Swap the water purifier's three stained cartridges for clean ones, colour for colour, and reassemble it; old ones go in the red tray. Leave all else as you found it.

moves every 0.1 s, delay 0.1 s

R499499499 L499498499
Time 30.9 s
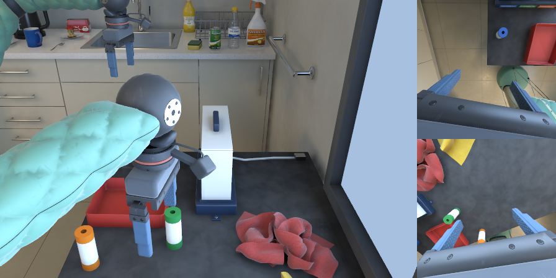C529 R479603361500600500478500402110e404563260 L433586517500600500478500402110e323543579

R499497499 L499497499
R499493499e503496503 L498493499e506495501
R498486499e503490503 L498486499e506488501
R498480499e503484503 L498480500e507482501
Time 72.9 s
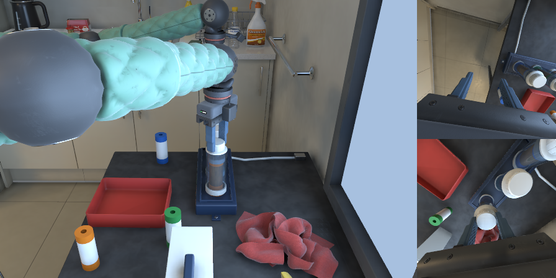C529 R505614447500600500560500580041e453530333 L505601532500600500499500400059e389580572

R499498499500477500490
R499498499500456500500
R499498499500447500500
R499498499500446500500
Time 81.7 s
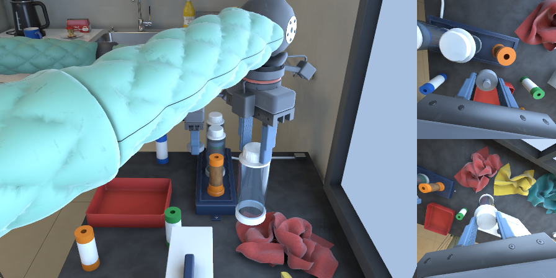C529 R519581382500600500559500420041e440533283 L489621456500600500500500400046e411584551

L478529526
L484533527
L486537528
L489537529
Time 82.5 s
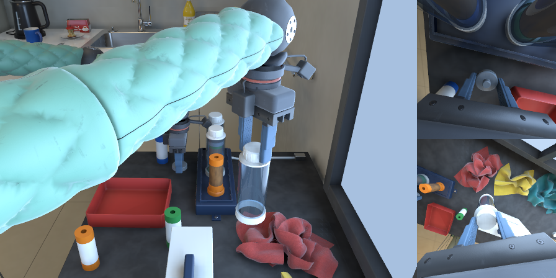C529 R519581383500600500559500419041e440533283 L478652479500600500500500400046e389594569

L498514502
L498507499500500500500
hold
hold
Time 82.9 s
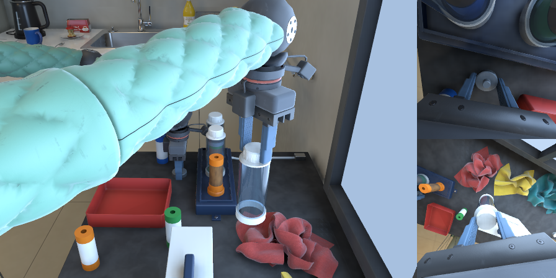C529 R520581383500600500559500420041e440533283 L477658481500600500500500400046e387596569

hold
hold
L500498499
L500497498
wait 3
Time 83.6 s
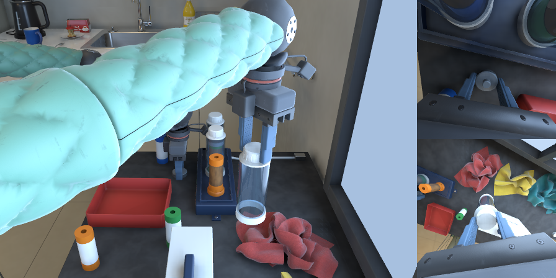C529 R520581383500600500559500420041e440533283 L477658480500600500500500400046e387596569

L499499499500500500510
hold
hold
hold
L500494499
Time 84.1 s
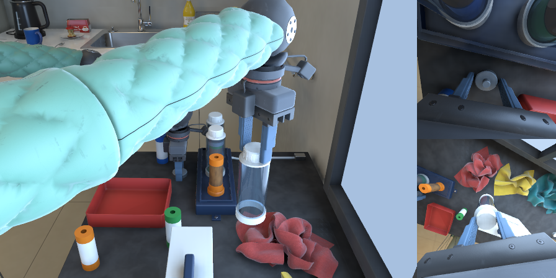C529 R520581383500600500559500420041e440533283 L477658480499600500500500400056e387596569

L499488499
L498479495
L497469489
L497464478
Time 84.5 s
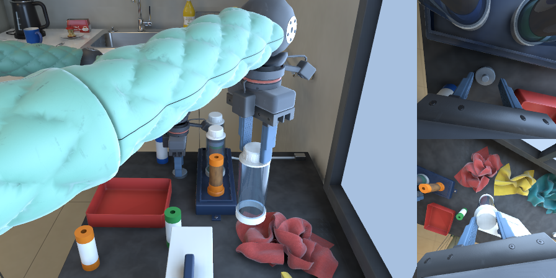C529 R520581383500600500559500420041e440533283 L477654479499600500500500400056e388595569

L496463467
L499465459e530495477
L505467457e535493472
L514466458e537493468
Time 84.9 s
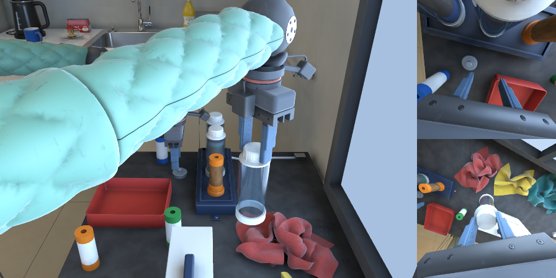C529 R520581382500600500559500419041e440533283 L477637464500600500500500400056e396592564

L523468464e537493465
L529468470e535491465
L533469479e531488468
L535474487e526488472
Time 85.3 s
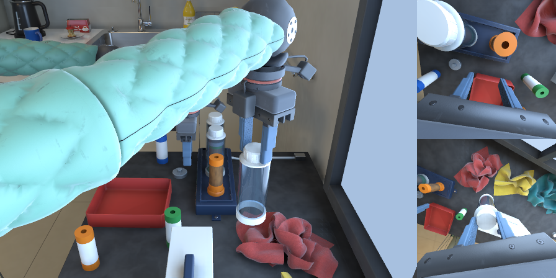C529 R520581382500600500559500420041e440533283 L488623449499600500500500400056e411587551

L536482493
L532489497
L523495500
L513498501
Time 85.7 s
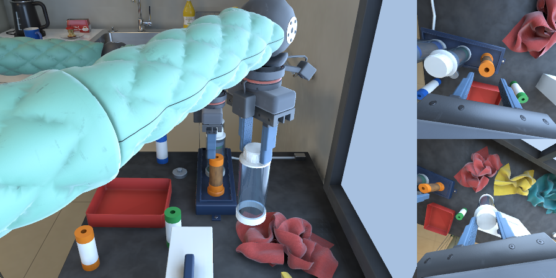C529 R520581382500600500559500420041e440533283 L503617446499600500500500400056e420582541

hold
hold
hold
hold
